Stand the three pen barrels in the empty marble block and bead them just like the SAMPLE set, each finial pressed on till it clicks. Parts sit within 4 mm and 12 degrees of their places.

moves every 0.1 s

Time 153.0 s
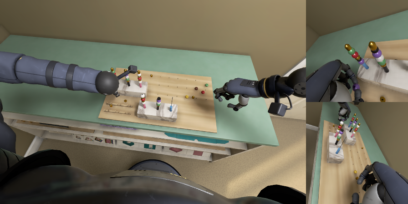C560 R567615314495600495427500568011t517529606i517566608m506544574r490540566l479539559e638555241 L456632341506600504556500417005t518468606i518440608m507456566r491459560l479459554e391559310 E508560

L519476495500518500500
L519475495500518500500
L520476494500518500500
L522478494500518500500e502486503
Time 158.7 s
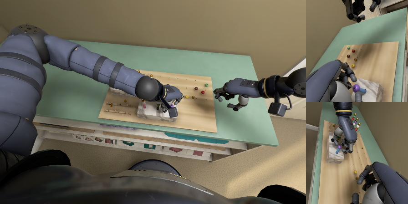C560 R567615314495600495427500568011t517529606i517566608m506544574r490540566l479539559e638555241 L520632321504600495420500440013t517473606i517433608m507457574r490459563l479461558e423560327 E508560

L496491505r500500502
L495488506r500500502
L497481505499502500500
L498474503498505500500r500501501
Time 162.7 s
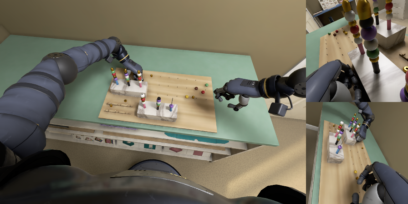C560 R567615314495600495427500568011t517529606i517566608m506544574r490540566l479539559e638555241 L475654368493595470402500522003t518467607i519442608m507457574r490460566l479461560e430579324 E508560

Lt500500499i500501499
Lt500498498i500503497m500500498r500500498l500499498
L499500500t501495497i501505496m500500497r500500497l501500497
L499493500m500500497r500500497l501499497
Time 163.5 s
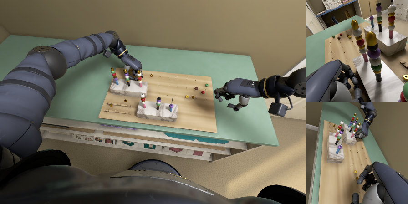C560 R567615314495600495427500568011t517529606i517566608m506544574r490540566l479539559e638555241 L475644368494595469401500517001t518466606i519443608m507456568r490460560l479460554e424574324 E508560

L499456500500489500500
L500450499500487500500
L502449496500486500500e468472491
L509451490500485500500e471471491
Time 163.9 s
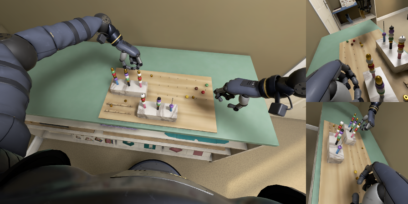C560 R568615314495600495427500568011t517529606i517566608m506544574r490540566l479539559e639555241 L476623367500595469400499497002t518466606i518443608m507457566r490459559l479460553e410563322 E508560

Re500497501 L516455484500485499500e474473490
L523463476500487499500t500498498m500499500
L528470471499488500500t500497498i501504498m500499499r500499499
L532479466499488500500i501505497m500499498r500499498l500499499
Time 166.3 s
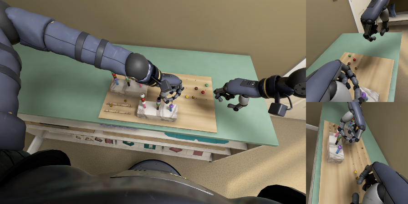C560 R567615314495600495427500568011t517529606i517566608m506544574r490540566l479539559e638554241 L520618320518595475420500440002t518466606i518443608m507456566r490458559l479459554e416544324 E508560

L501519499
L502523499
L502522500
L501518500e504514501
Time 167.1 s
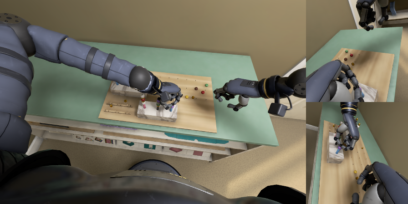C560 R567615314495600495427500568011t517529606i517566608m506544574r490540566l479539559e638554241 L521629320518595475420500440002t518466606i518443608m507456566r490458559l479459554e418553325 E508560

hold
hold
Li500502499
Lt500499500i500501500
Lt500501500i500499500
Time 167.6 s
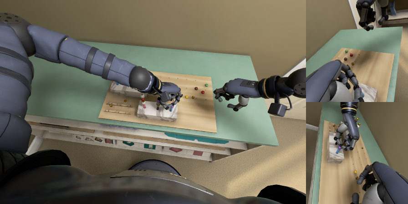C560 R567615314495600495427500568011t517529606i517566608m506544574r490540566l479539559e638554241 L521629320518595475420500440002t518466606i518442608m507456566r490458559l479459554e418553325 E508560

Lt500503501i500498500
Lt500504500i500496499
Lt500505500i499494500m500500501r500500501
Lt499502500i499495500m500501504r500500502l500500502
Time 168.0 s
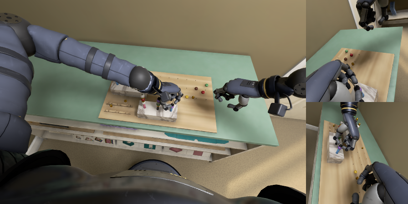C560 R567615314495600495427500568011t517529606i517566608m506544574r490540566l479539559e638554241 L521629320518595475420500440009t518471607i518438608m507456567r490458560l479459554e418553325 E508560

Lm500501505l500500503
Lm500500505r500500502
Lm500500504r499500502l500500502
L499499501l500500502
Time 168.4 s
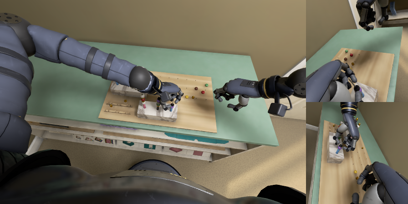C560 R567615314495600495427500568011t517529606i517566608m506544574r490540566l479539559e638554241 L521629320518595475420500440010t517471607i517435608m507456573r490458562l478460557e418553325 E508560

L498497502r500500502
L497494503l500501501
L496491505
L496487506500499500500t500502500i500498500r500501501
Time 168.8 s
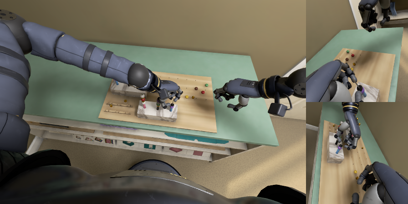C560 R567615314495600495427500568011t517529606i517566608m506544574r490540566l479539559e638554241 L520627321518595475420500440010t517471607i517435608m507457574r490458564l478460559e417551325 E508560

L496484504499495501500l501500501
L495481502499491503500i500499500r500501501
L490481502500487504500r500501501l501500501
L486483503500484505500
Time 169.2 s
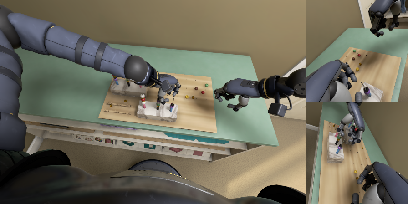C560 R567615314495600495427500568011t517529606i517566608m506544574r490540566l479539559e638554241 L517619323518596477429497430013t517473607i517433608m507457574r490460566l479461560e414546324 E508560

L484488504499482505500
L484491505499482505500e497490498
L481492506499482505500
L478491506499483506500
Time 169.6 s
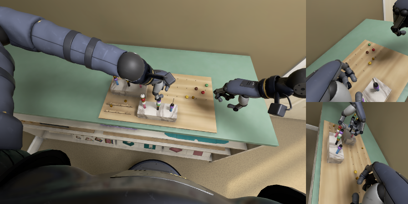C560 R567615314495600495427500568011t517529606i517566608m506544574r490540566l479539559e638554241 L510615325517597481451491413013t517473607i517433608m507457574r490460566l479461560e412543322 E508560

L476490506499483506500
L476489507499482506500
L476490507499482505500
L476492507499482505500e494489495
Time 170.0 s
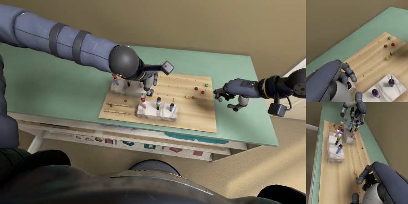C560 R567615314495600495427500568011t517529606i517566608m506544574r490540566l479539559e638554241 L500611328515597483473487405013t517473607i517433608m507457574r490460566l479461560e408539320 E508560

L476496507499482506500e497489496
L477500507499483506500
L479503506499483506500
L481506506499482506500
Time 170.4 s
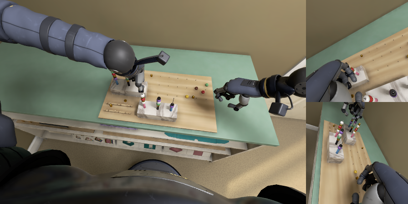C560 R567615314495600495427500568011t517529606i517566608m506544574r490540566l479539559e638554241 L489609332511598485504485401013t517473607i517433608m507457574r490460566l479461560e406536319 E508560

L484509505499482506500
L486511505499482505500
L487513504499482505500
L488515503499483506500e513503507
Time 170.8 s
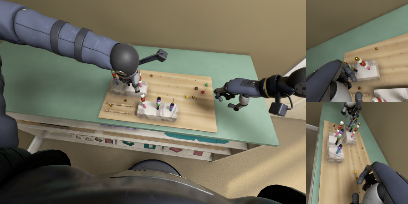C560 R567615314495600495427500568011t517529606i517566608m506544574r490540566l479539559e638554241 L482614334507599486532485406013t517473607i517433608m507457574r490460566l479461560e409538321 E508560

L489517503499483506500
L489519503499482505500
L489521503499482505500
L488523504499482506500
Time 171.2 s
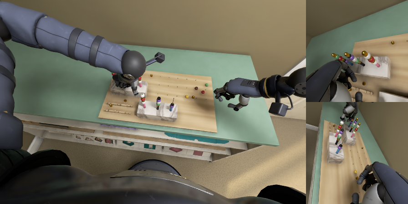C560 R567615314495600495427500568011t517529606i517566608m506544574r490540566l479539559e638554241 L477622335503599486556487418013t517473607i517433608m507457574r490460566l479461560e415542324 E508560

L488524504499482506500
L488524504499482505500
L489524504500483505500e509515504
Re500498501 L488524503500483505500e511513505
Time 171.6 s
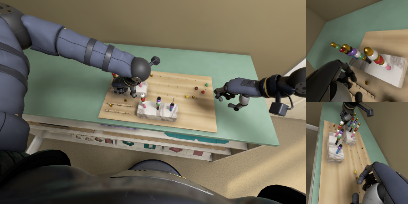C560 R568614314495600495427500568011t517529606i517566608m506544574r490540566l479539559e638554241 L472632337499599485577491437013t517473607i517433608m507457574r490460566l479461560e419548326 E508560

L488523503499482505500e510515503
L490520503499484505500
L494513502
L498504501500498501500
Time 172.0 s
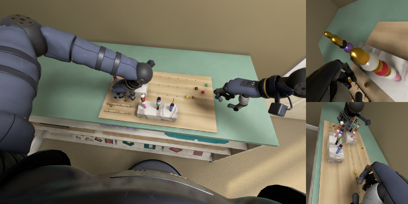C560 R567615314495600495427500568011t517529606i517566608m506544574r490540566l479539559e638554241 L468641338496598483589496454013t517473607i517433608m507457574r490460566l479461560e423555327 E508560

hold
L500499499
hold
hold
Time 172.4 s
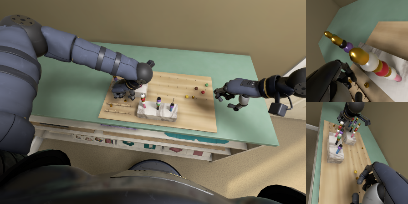C560 R567615314495600495427500568011t517529606i517566608m506544574r490540566l479539559e638554241 L467641338496598483589496454013t517473607i517433608m507457574r490460566l479461560e423555327 E508560

L497506501500495501500
L493514503500489503500
L492516503499488503500
L494513502499491502500
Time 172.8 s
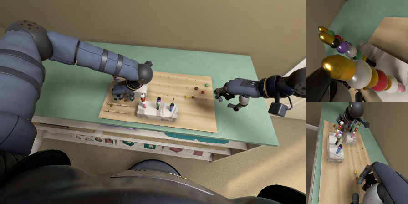C560 R567615314495600495427500568011t517529606i517566608m506544574r490540566l479539559e638554241 L466645339495598483593498464013t517473607i517433608m507457574r490460566l479461560e424559327 E508560

L496507501500495501500
hold
hold
hold
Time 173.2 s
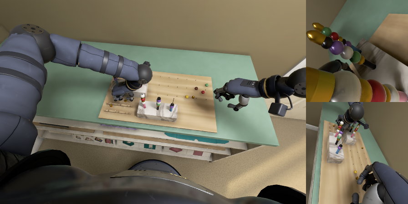C560 R567615314495600495427500568011t517529606i517566608m506544574r490540566l479539559e638554241 L464647339495598482595499470013t517473607i517433608m507457574r490460566l479461560e424560327 E508560

L500505500
L500510499500500501500
L500511499
L500510499t500495500i500505500
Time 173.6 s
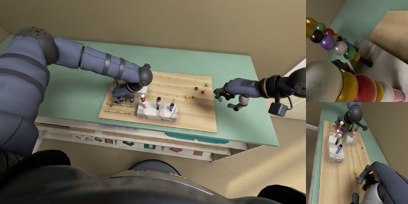C560 R567615314495600495427500568011t517529606i517566608m506544574r490540566l479539559e638554241 L464650339494598482595500470013t517473607i517433608m507457574r490460566l479461560e425562327 E508560

L500509499
L500508500i501505500
L500505500t500498500i501505500
Li501505500
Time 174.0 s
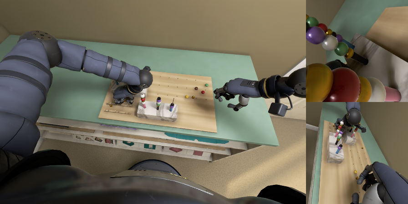C560 R567615314495600495427500568011t517529606i517566608m506544574r490540566l479539559e638554241 L464654339494598482595501470005t517468607i518440608m507457574r490460566l479461560e426564327 E508560

Lt500498499i500505500
Lt500501499i500501500
Lt500498498i500502499m500500499r500500499l500500498
Lt501495497i501504497m500500497r500500497
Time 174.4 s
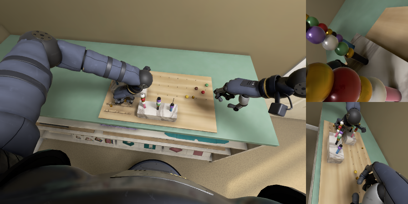C560 R567615314495600495427500568011t517529606i517566608m506544574r490540566l479539559e638554241 L464654339494598482595501470004t517468606i518442607m507457574r490460566l479461559e426564327 E508560

L500500500l500500497
L500493500t501495498i501506498m500500497r500500497
L500486500t500496499i500505499m500500497r500500497l501499498
L500483500500503500500t500498499i500503499m500500497r500500497l501499498
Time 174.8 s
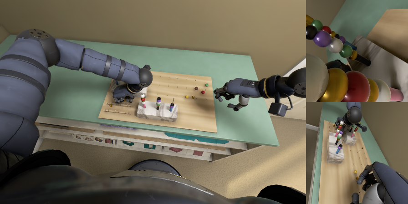C560 R567615314495600495427500568011t517529606i517566608m506544574r490540566l479539559e638554241 L464651339494598482595500470002t518467606i518443608m507456570r490460562l479460556e425563327 E508560

L500484500500507500500t500499499m500500497r500500497l500500498e498486501
L501482500500512500500m500500497r500499498l500500498
L501479500500515500500
L500476499500517500500r499498500
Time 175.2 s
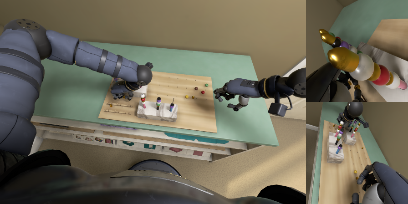C560 R567615314495600495427500568011t517529606i517566608m506544574r490540566l479539559e638554241 L464643339491598483589500455002t518467606i518442607m507456566r490459559l479460554e423556327 E508560

L500475499500518500500
L502475499500519500500
L504476499500519500500m500500501e496477498
Re500501500 L507477498500518500500e497479498
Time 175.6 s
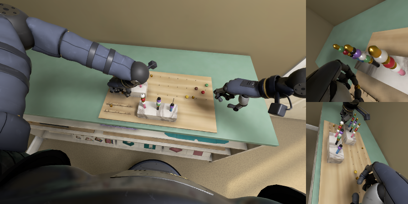C560 R567615314495600495427500568011t517529606i517566608m506544574r490540566l479539559e639554241 L465633338487598486573500432002t518467606i518442607m507456566r490458559l479460554e420548326 E508560

L509479497499518500500e497483497
L511481496499519500500e498485497
L513482496500518500500
L514483495500518500500
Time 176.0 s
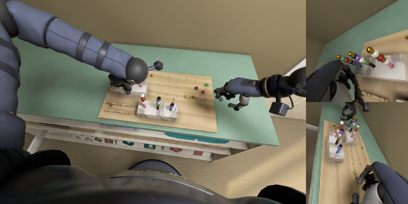C560 R568614314495600495427500568011t517529606i517566608m506544574r490540566l479539559e638554241 L470623337484598490551500414002t518467606i518442607m507456567r490458559l479460554e419539325 E508560

L516485494500518500500
L520485494500518500500
L523485493500519500500
L524486492500519500500e511487501
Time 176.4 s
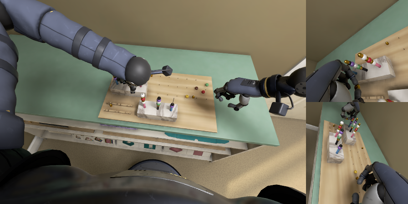C560 R568614314495600495427500568011t517529606i517566608m506544574r490540566l479539559e638554241 L478616335481598495526500403002t518467606i518442607m507456567r490458559l479460554e421535325 E508560

L524488492500518499500e511489501
L524491493500518499500e510491501
L522494493500518500500
L520496494500518500500
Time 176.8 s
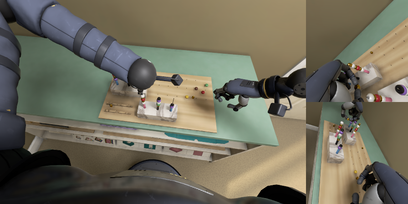C560 R567615314495600495427500568011t517529606i517566608m506544574r490540566l479539559e638554241 L488613332481598500498500400002t518467606i518442607m507456567r490458559l479460554e426531325 E508560

L518497494500518500500
L519498494500519499500
L520499493500519499500
L521500493500518500500e508496501
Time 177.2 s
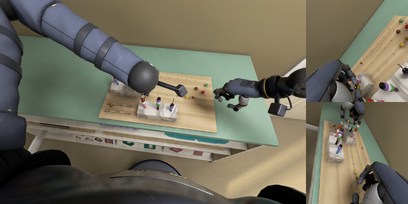C560 R567615314495600495427500568011t517529606i517566608m506544574r490540566l479539559e638554241 L497612329482598506471500404002t518467606i518442607m507456567r490458559l479460554e428531326 E508560

L523500493500518500500
L524499493500518500500
L524500492500519499500
L523500492500519499500
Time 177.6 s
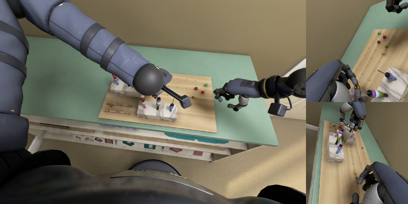C560 R567615314495600495427500568011t517529606i517566608m506544574r490540566l479539559e638554241 L507612326484598511445500416002t518467606i518442607m507456567r490458559l479460554e432530326 E508560

L522500493500518499500
L522499493499517500500e509497500
L521500493499516500500e509496500
L516500495500512499500
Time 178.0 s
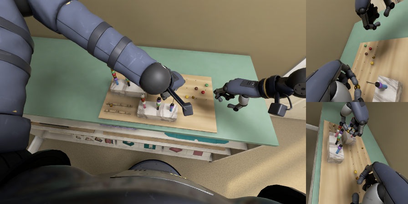C560 R568615314495600495427500568011t517529606i517566608m506544574r490540566l479539559e639554241 L516612323486598514427499431002t518467606i518442607m507456567r490458559l479460554e436529326 E508560

L509500497500508499500
L504500499
hold
hold
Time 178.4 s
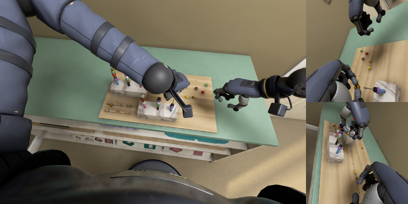C560 R568615314495600495427500568011t517529606i517566608m506544574r490540566l479539559e639554241 L520612322488598515421500439002t518467606i518442607m507456567r490458559l479460554e437529327 E508560

hold
L501504497
L502508496
L502509497
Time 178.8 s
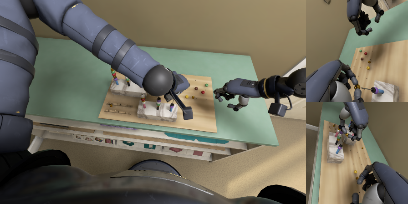C560 R567615314495600495427500568011t517529606i517566608m506544574r490540566l479539559e638554241 L520614321489598515421500439002t518467606i518442607m507456567r490458559l479460554e438531327 E508560

L501507499
L500507500
L499507500
L499506500498501498500
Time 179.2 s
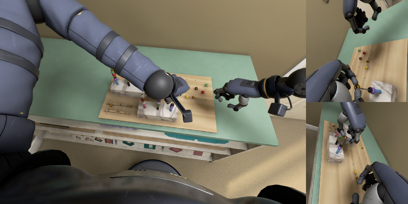C560 R567615314495600495427500568011t517529606i517566608m506544574r490540566l479539559e638554241 L520617321488598515421500439002t518467606i518442607m507456567r490458559l479460554e439534328 E508560

L499505501495501496500
L499506501491500493500
L499508501488500491500
L499509501489500491500e479513498
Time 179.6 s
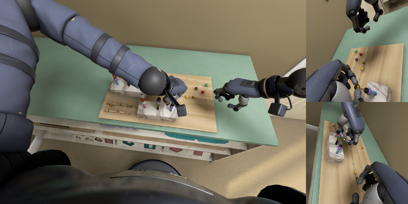C560 R567615314495600495427500568011t517529606i517566608m506544574r490540566l479539559e638554241 L520620321498600503421500439002t518467606i518442607m507456567r490458559l479460554e431539328 E508560

L499511501491500493500
L500514499
L500516499
L500511500500500499500
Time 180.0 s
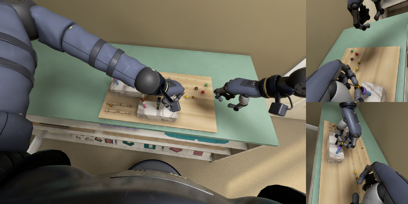C560 R567615314495600495427500568011t517529606i517566608m506544574r490540566l479539559e638554241 L520625321504600495421500439002t518467606i518442607m507456567r490458559l479460554e427544328 E508560

hold
L500500500500500500500
hold
hold
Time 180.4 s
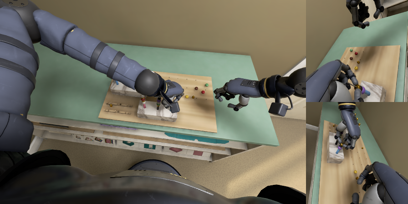C560 R568615314495600495427500568011t517529606i517566608m506544574r490540566l479539559e639554241 L521626321504600495421500439002t518467606i518442607m507456567r490458559l479460554e427545328 E508560

R500503504500503500500t500497500i500502500 Lt499499500
R499506508500506500500 Lt500499500i500501500
R499511513500509500500i500502500 Lt500501500i500499500
R499515518500512500500 L499499500t501503501i500498500
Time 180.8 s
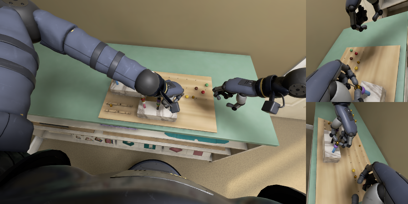C560 R567617317495600495432500574015t517526606i517568608m506544574r490540566l479539559e638555243 L521626321504600495421500439003t517467607i518442608m507456567r490458559l479460554e427545328 E508560

R499518521500515500500 L499497501t500504500i499496500
R500519523500517500500 L498494503t500504500i499494500m500500502r500500502l500500501
R500520523500518500500 L496491506t500502499m500500505l500501502
R499520523500518499500 L494488507m499500505r500500503l501502503
